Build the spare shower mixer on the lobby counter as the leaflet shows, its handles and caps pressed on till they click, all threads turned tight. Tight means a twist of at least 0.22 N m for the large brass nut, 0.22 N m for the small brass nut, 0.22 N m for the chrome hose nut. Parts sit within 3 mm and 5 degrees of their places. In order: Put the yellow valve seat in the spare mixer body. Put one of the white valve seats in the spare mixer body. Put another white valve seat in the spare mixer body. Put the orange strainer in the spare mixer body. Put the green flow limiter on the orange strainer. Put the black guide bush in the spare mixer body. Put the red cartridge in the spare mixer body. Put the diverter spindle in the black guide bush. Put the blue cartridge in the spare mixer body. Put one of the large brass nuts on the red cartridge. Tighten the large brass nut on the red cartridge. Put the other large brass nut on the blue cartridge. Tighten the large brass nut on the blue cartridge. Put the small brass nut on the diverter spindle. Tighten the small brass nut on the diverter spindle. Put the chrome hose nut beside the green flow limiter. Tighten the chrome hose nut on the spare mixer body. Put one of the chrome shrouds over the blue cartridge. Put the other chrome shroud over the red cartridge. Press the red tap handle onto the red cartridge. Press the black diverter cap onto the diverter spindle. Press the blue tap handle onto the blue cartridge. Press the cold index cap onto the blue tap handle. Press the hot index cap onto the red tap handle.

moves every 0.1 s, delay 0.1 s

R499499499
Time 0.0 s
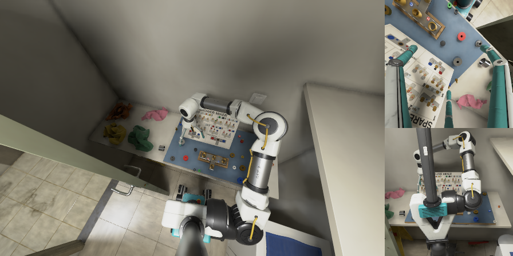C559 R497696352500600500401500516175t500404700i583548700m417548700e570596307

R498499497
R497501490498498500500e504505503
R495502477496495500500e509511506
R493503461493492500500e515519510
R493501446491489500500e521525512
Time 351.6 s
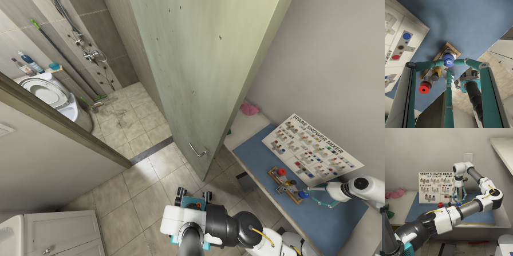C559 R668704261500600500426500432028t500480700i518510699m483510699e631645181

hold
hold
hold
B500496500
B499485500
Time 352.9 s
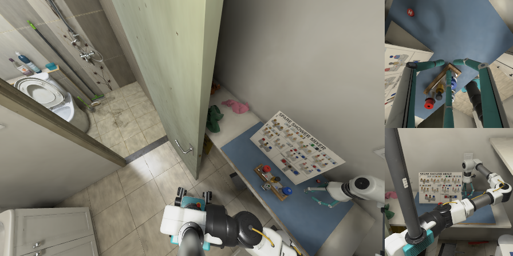C559 R665705262499600500426499432027t500480700i517510700m483510699e625645182

hold
hold
hold
hold
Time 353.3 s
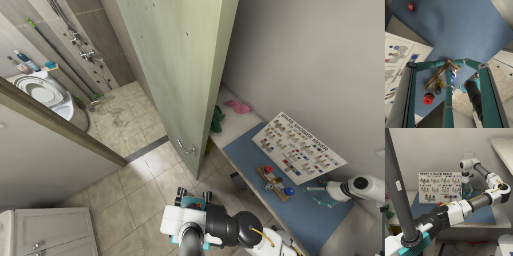C559 R668703261500600500426500432027t500480700i517510700m483510699e633645181

hold
hold
hold
R498498498
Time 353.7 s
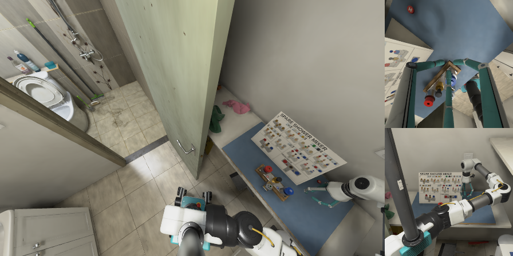C559 R668704262499600500426499432027t500480700i517510700m483510699e631645181

R498501491
R500504480
R505511464
R514516455
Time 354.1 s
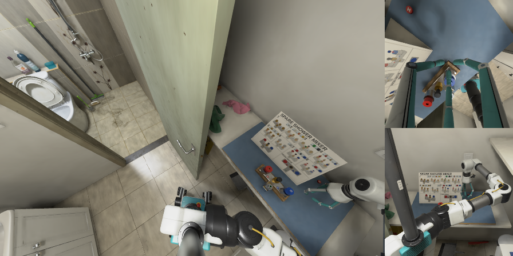C559 R668705258500600500426500432027t500480700i517510700m483510699e629644177

R532518471e496504493
R549516498e515508522
R561513527e530510548
R565511545e536511565
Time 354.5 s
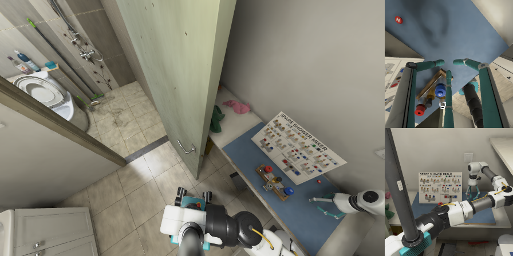C559 R679710251499600500426500432027t500480700i517510700m483510699e631645180

R565509553e536513576
R563508555
R562510556500500498500
R559515554
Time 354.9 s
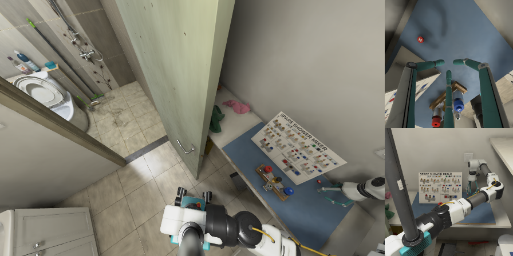C559 R699713266498600500426499432027t500480700i517510700m483510699e641650203

R548524545
R534532533t500498500i503501500m498501500
R520532519t500497500i503502500m497502500
R509526509
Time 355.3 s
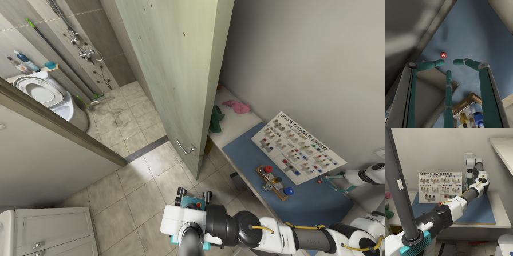C559 R715721279499600500426499432030t500479700i518510700m482510699e644654224

R502516503i501501500
hold
hold
R498499499
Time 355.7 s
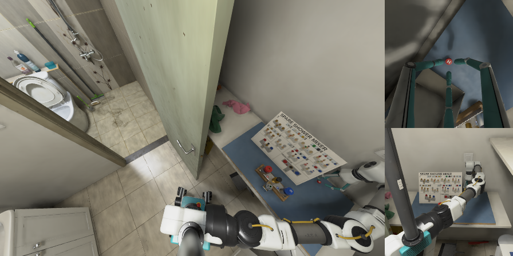C559 R717727281500600500426500432034t500477700i520512700m480512699e644655226

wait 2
R498503499
R498508499
R499515499
R499518499t500503500i497498500m502499500
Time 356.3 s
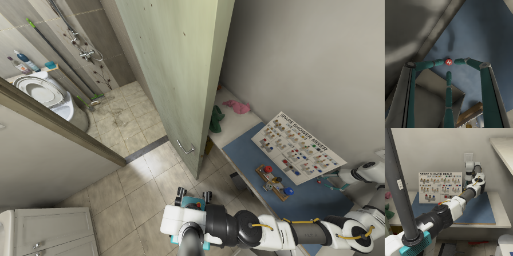C559 R717729281500600500426500432034t500477700i520512700m480512699e645656226

R498517499t500505500i495497500m504498500
R498513499t500505500m504498500
R498508499t500505500i495497500m504498500
R498503499t500505500i495497500m504497500
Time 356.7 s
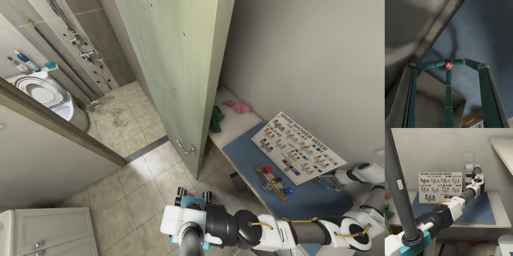C559 R717735281500600500426500432023t500482700i515509700m484510699e644657226

Rt500505500i495497500m504497500
Rt500502499i498499499m501499499
Rt500506498i493496497m507496498
R498498499t500507497i490494496m509495496
R498492499i491494497m509495497
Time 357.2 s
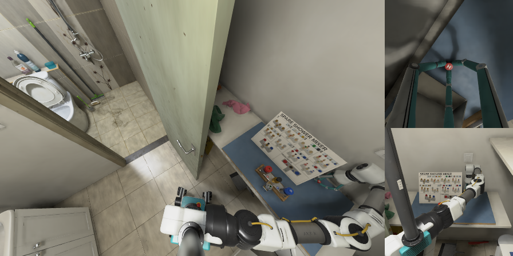C559 R717735281500600500426500432018t500485699i513508699m486508699e645657226

R498486499
R498481499i491495497
R498481499
R497486499
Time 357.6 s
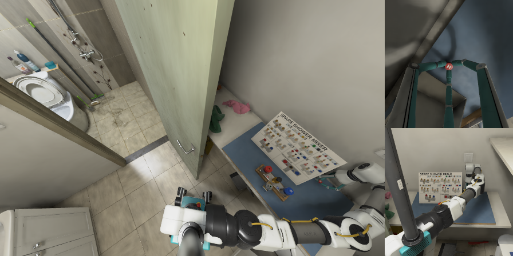C559 R717732281500600500426500432017t500486699i513507700m486508699e644656226

hold
hold
R498497499
hold
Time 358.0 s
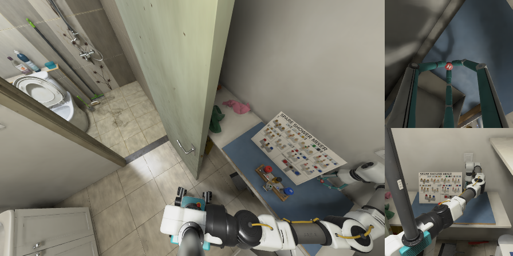C559 R717729281500600500426500432017t500486699i513507700m486508699e644656226

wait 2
R500498500 B499501500
R503498502 B496503500
R507498504 B494506500
R509497505 B492509501
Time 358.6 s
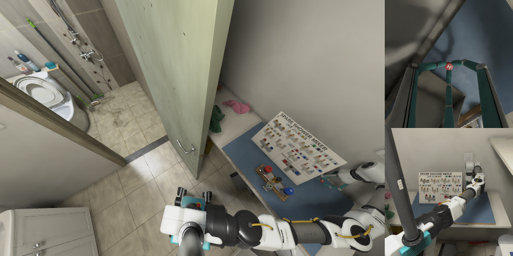C559 R717730282500600500426500432017t500486699i513507700m486508699e643656227

R509497507500500500500 B492510501
R508498507 B492509500
R506498505 B494507500
R505500503 B496505500
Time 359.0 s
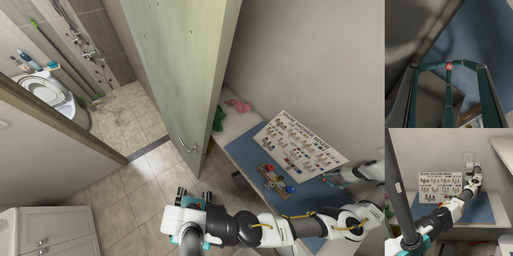C559 R722729284500600500426500432017t500486699i513507700m486508699e644657237

hold
hold
R499499499
hold
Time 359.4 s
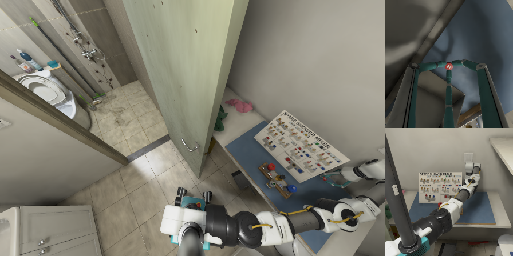C559 R724729285500600500426500432017t500486699i513507700m486508699e644657241

hold
hold
R496496498
R495488497
